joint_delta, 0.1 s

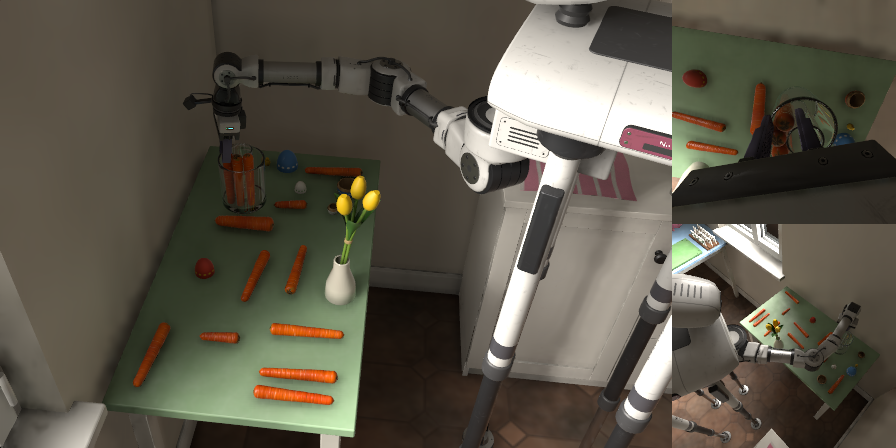R joints 39 87 -86 70 -93 87 -11, 885 -28 176, 8 7 -99, 67 -75 0, 31. Torso joints 676. Base. Camera 60 1077 1161, 32 -68 -67, -89 -45 3

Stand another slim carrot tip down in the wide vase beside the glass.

R500504502500503504500500
